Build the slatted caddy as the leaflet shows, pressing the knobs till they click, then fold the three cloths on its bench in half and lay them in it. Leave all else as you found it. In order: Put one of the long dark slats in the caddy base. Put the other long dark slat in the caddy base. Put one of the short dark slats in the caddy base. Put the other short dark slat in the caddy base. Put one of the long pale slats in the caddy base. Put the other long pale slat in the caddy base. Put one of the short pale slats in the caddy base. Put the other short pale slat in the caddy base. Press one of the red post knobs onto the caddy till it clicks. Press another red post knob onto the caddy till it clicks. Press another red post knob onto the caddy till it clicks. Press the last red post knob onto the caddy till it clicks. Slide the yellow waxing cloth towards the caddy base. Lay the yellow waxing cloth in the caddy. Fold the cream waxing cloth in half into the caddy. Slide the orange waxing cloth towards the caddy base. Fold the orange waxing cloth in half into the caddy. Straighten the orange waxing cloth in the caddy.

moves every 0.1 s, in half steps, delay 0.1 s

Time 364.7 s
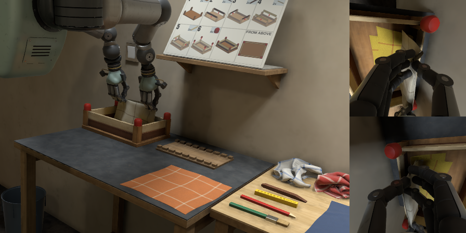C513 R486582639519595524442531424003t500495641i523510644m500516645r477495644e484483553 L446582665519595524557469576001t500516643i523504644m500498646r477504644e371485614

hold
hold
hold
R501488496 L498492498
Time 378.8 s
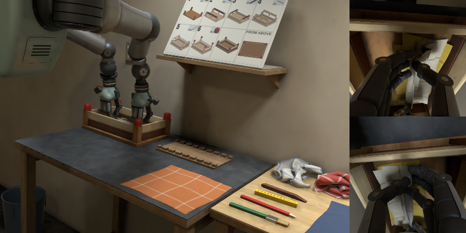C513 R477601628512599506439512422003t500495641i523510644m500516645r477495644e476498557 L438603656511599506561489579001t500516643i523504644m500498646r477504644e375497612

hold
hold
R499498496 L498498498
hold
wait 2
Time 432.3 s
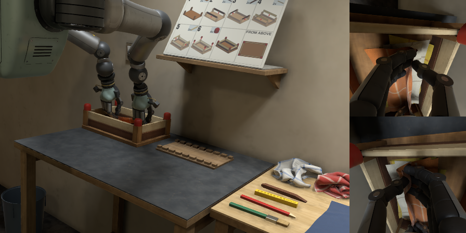C513 R480601634519595526442532425000t500494643i523502644m500511647r477502644e485495553 L441600661518595527557467575000t500516643i523506644m500499647r477491645e368493615

hold
L500498500
R500498500502500498500 L500500500502500498500
R502500502503500497500 L502500500
R503502503503500497500 L503502505503500497500
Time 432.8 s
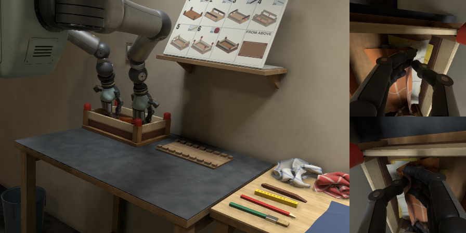C513 R480601635520594527442534426000t500494643i523502644m500511647r477502644e485495553 L441600661519594528557466575000t500516643i523506644m500499647r477491645e368493615

R503500505505500497500 L505502507505500495500
R505500505505500495500 L503504507505500495500
R505502505505500495500 L503502505505500495500
R505502505505500495500 L503502505505500495500
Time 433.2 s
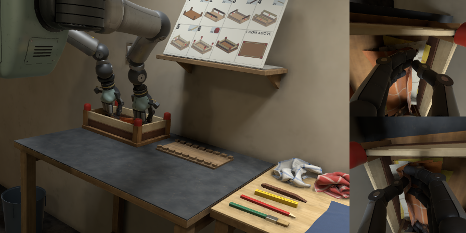C513 R481601637523592530444538427000t500494643i523502644m500511647r477502644e484496553 L442601663522592531556462574000t500516643i523506644m500499647r477491645e367494615

R505502503505502495500 L505504503505500495500e500522500
R503504503505502497500 L505504503505500497500
R503502503504500499500 L502504502
R504500501 L502500500502500498500
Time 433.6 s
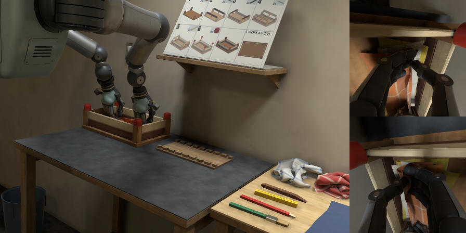C513 R482602638525591533444542428000t500494643i523502644m500511647r477502644e484497553 L443602665524591534555458573000t500516643i523506644m500499647r477491645e366497615

R501500496500500498500
R499498496
hold
hold
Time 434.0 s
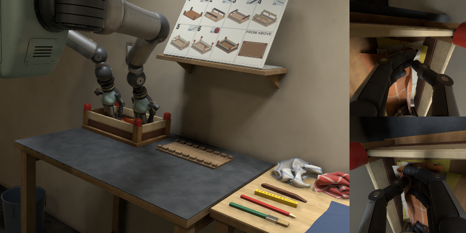C513 R482603638526591533444542428000t500494643i523502644m500511647r477502644e484497553 L443603665525591534555458572000t500516643i523506644m500499647r477491645e366497615

R500498498
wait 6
Rt500504498i500502501m500493498r500502501 L500496500502500498500t500494498i500496501m500503498r500499500
R500496500502500498500t500496501i500508502m500499499r500508502 L502496500t500497500i500487502m500494499r500496501
R500496500505500497500t500491502i500512503m500503500r500512503 L504494501503500497500t500500502i500482503m500487500r500494502
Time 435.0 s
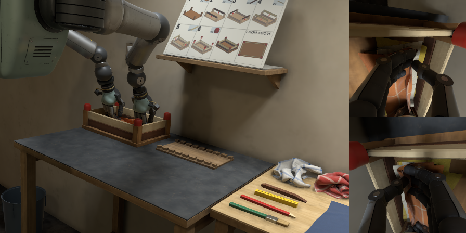C513 R482602639526590534445543429000t500493643i523504644m500511647r477504645e484497553 L444602665525590535554457572000t500515643i523503644m500497647r477490645e366497615

R500496500505500495500t500490502i500511502m500504499r500511502 L508494502505500495500i500482502m500487500
R498496500505500495500t500491502m500505500 L508494502505500495500
R498496502505500495500t500495501m500503500 L506494501505500495500
R500496502505500495500m500501500 L503494503505500495500t500501500
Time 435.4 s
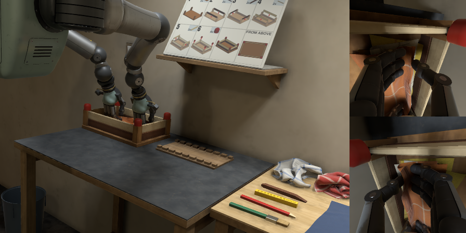C513 R482602639529588537446547430012t500485645i523514646m500515647r477514647e484497553 L445602666528588538553453571013t500516645i523487646m500486647r477485646e365497615

R500496502505500495500 L502494502505500495500
R500496500508500494500 L502496500507500495500
R500496498508500494500 L504496501508500494500
R502496498508500494500 L502496498508500494500
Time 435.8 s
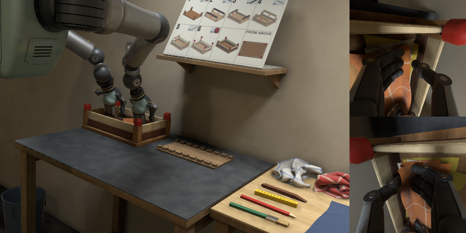C513 R482602640533585542449553433014t500483645i523515647m500515647r477515647e484497553 L446601667532585542551447568014t500517645i523485646m500485647r477485647e363497616

R502496500510500494500 L500496500510500492500
R502496500510500494500e498496502 L500496500510500492500
R502494498510500494500 L500496498510500494500
R500492500508500494500 L500494498507500495500
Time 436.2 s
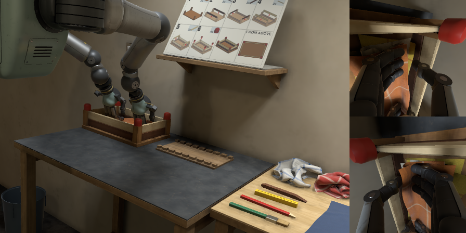C513 R483601641537580547451559436014t500483645i523515647m500515647r477515647e484497553 L447600667536580547548440565015t500517645i523485646m500484647r477485647e360498616

R502494498 L500492500505500497500
R500494498502500498500 L502490500
R502492500502500498500 L502492500502500498500
R502492500 L500492498
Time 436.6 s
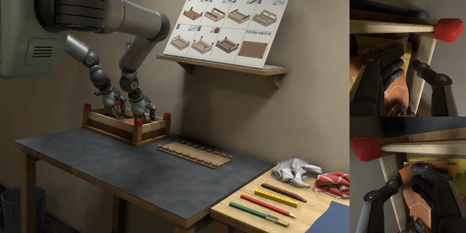C513 R483600641539578549453563438014t500483645i523515647m500515647r477515647e485496553 L447599668538578550546437562015t500517645i523485646m500484647r477485647e359498617

R500492498 L500494498
L500494498
hold
hold
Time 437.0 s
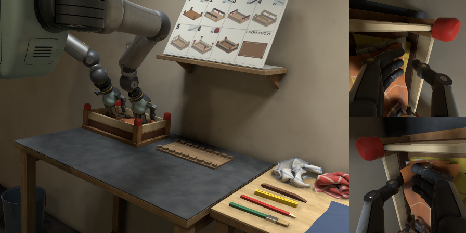C513 R483599641539578549453563438014t500483645i523515647m500515647r477515647e485495553 L447598668538578550546437562015t500517645i523485646m500484647r477485647e359497617

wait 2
R499490496 L498490498498500502500
R499484496498500502500 L499484496495500503500
R497476495493500505500 L497476493495500505500
R495472493492500506500 L495472493492500506500
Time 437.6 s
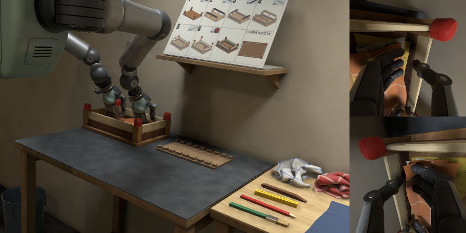C513 R483597641538578549452562438014t500483645i523515647m500515647r477515647e485494553 L447597668537579549547439564015t500517645i523485646m500484647r477485647e359496617

R496472491490500508500 L495472493490500506500
R496472491488500509500 L495472493490500508500m500501500
R496472491488500509500 L494474490488500509500
R494474490488500509500 L494472490485500511500
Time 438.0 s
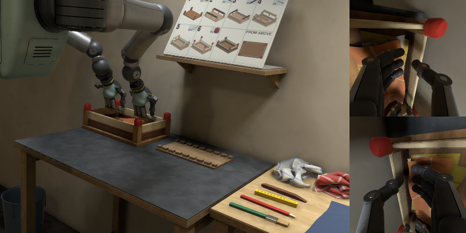C513 R482592640534584542449554433014t500483645i523515647m500515647r477515647e486490552 L446591667533584544550445567015t500517645i523485646m500485647r477485647e359492617

R494476490488500509500 L494474490488500509500
R494478488490500508500 L494478490490500508500
R494482490492500506500 L496482491492500506500
R495486493493500505500 L498486491495500505500
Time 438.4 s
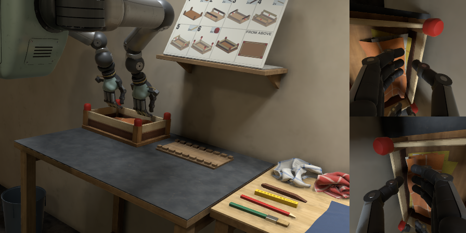C513 R481587638528590535445544429014t500483645i523515647m500515647r477515647e487486552 L444586665527590535554456572014t500517645i523485646m500485647r477485647e361487617

L497494495
hold
hold
hold
